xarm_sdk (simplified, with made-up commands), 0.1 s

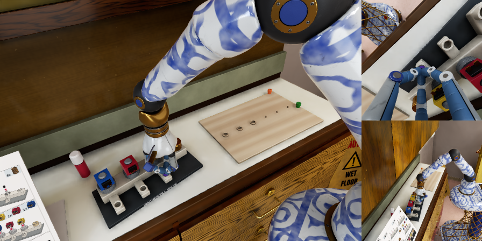R 528 87 60, 1 0 -100, 100 -5 1, 0, tips 0 -8 146, 6 3 145, -6 3 145. Base. Camera 198 358 562, 53 -58 -62, -78 -61 -9
arm.set_servo_cartesian([527.5, 86.6, 60.1, 179.7, -0.2, 87.2])
arm.set_gripper_position(0)
arm.move_thumb(0.0, -7.7, 146.0)
arm.move_index(5.7, 3.2, 144.8)
arm.move_middle(-6.4, 2.9, 144.7)
base.move(0.0, 0.0, 0.0)

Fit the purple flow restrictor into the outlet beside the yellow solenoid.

arm.set_servo_cartesian([527.6, 86.7, 58.9, 179.8, -0.1, 87.2])
arm.set_gripper_position(125)
arm.move_thumb(0.0, -18.1, 146.9)
arm.move_index(16.7, 9.2, 146.8)
arm.move_middle(-16.4, 9.9, 146.8)
base.move(-0.1, 0.1, 0.0)
